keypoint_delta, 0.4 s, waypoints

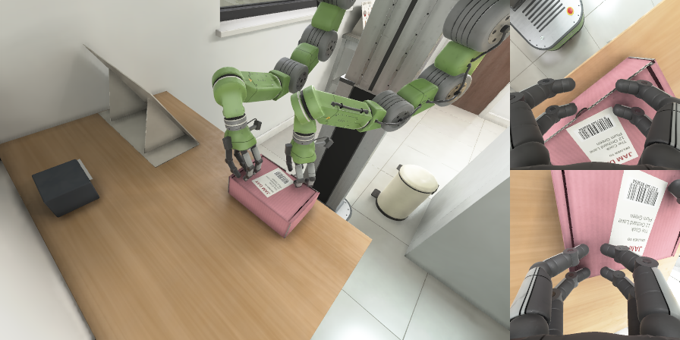R 32 520 490, 25 94 -23, 71 -34 -61, 14, tips 19 -15 146, 18 15 147, -18 15 147, -18 -15 146. L 203 543 510, 15 99 -5, 15 -8 -99, 46, tips 18 31 131, 18 -31 131, -18 -31 131, -18 32 130. Base. Camera 619, 8 72 69, 99 -11 0

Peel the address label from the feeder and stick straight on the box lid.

R500505500498502504505499499t500496503i500501500m500500500r500496502 L495503502501500507503498498t500500500i500500500m500501500r500499501 B500500500
